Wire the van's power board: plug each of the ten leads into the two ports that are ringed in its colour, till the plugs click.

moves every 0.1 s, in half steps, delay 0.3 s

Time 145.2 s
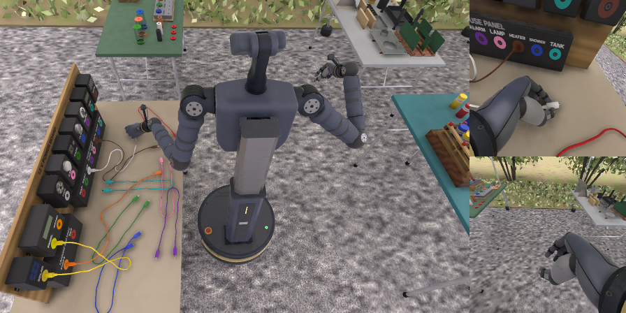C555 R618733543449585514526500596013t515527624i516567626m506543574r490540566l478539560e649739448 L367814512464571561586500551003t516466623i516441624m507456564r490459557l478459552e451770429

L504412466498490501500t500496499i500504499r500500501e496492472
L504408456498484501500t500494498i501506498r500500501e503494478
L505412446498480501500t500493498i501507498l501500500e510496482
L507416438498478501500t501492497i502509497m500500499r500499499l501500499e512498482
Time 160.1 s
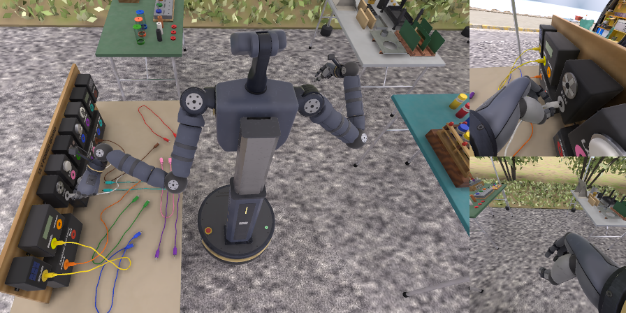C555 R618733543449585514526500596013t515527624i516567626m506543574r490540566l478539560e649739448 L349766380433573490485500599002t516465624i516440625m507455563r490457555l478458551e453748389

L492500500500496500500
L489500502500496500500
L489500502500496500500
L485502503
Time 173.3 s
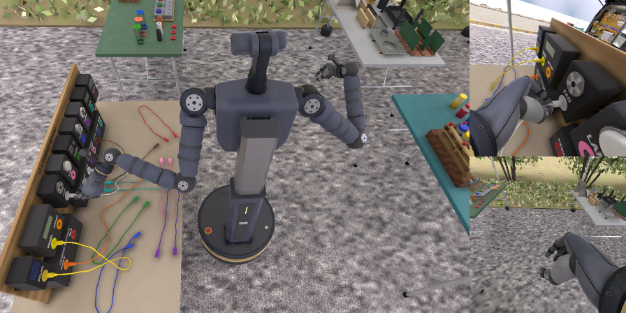C555 R619733543449585514526500596013t515527624i516567626m506543574r490540566l478539560e649739448 L351766381424565493491500600000t513459623i516444625m507455563r490457556l478459551e461755394

L491500504e480538594
Le473532594
Le469524595
L491498504e467516597
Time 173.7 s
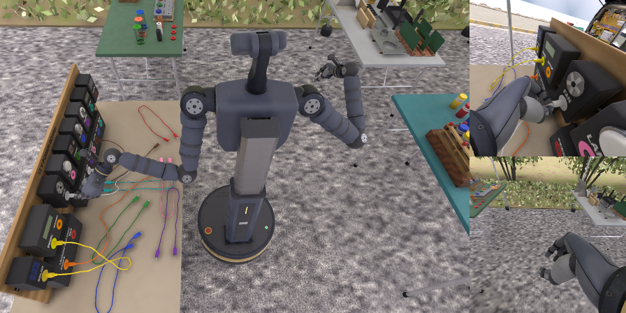C555 R619733543449585514526500596013t515527624i516567626m506543574r490540566l478539560e649739448 L351766381424565493491500600000t513459623i516444625m507455563r490457556l478459551e460766412

Le463508596
Le459502595
Le455494594
Le452484591
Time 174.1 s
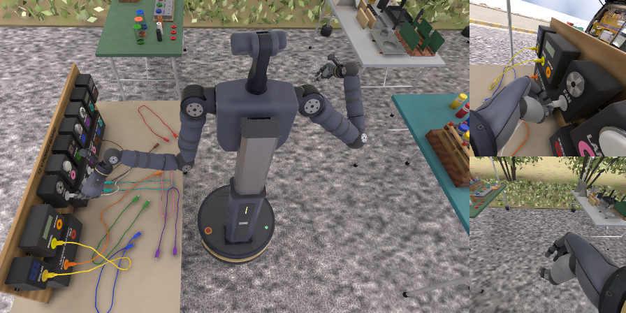C555 R619733543449585514526500596013t515527624i516567626m506543574r490540566l478539560e649739448 L351767381424565493491500600000t513459623i516444625m507455563r490457556l478459551e454771432

Le448476588
Le445470584
Le444464579
L495500503t505477490i505525488m500500501r500500501e458468558
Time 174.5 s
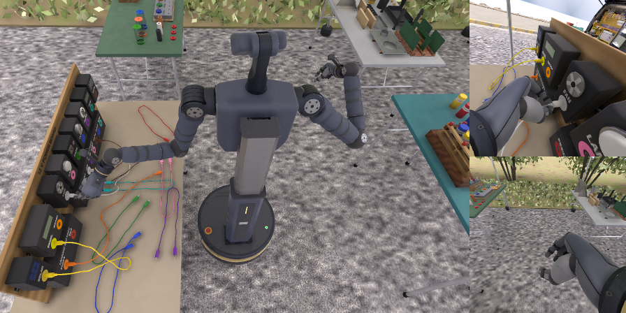C555 R619733543449585514526500596013t515527624i516567626m506543574r490540566l478539560e649739448 L351766381424565493491500600000t513459623i516444625m507455563r490457556l478459551e445770451

L500500500t504491496i502512495m500501505r500500503l500501501e481484528
L504500499t503508501i500496500m500501510r500502508l501502505
L504498499t502514501i499490500m500500507r500501506l501502508
Lt501514501i499488500m500500503
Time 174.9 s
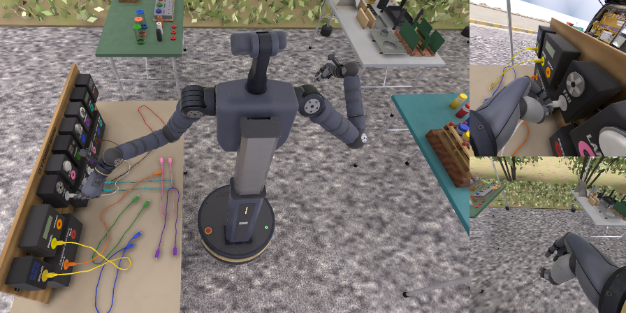C555 R618733543449585514526500596013t515527624i516567626m506543574r490540566l478539560e649739448 L351767381424565493491500600000t513459623i516444625m507455563r490457556l478459551e435764466

Lt500509501i499492501m500500502r500500502
Lt500503501m500501503r500500502
Li500501500m499500502l500500501
L504498499t500499500m499500502r500500502
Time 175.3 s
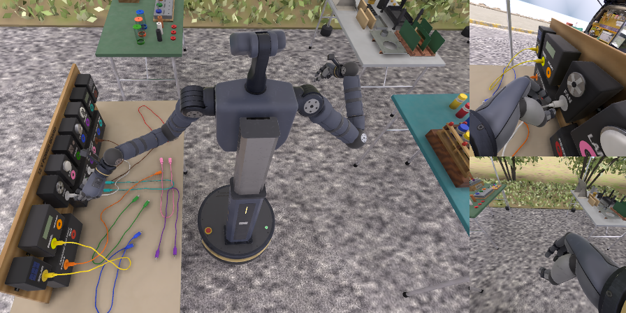C555 R618733543449585514526500596013t515527624i516567626m506543574r490540566l478539560e649739448 L351766381424564493491500600010t515471624i515436625m507456571r490459563l479461558e435763467

L512492501i500501500r500501501
L527480508500504500500m500500501r500501501
L545468519500514500500
L553466527500528500500
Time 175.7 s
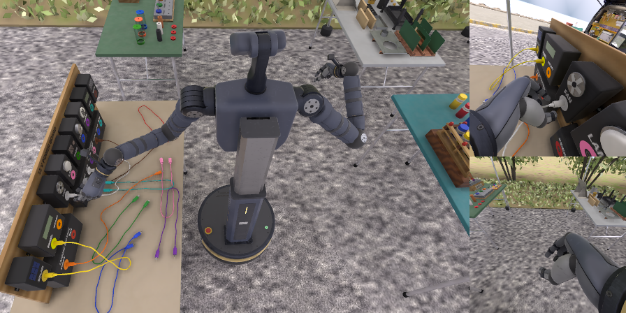C555 R618733543449585514526500596013t515527624i516567626m506543574r490540566l478539560e649739448 L352766381424564493491500600014t515474625i515433625m506457573r490459565l479461560e435764467

L549474534500542500500
L540484540500552498500
L533492545500556498500
L527498550500558498500
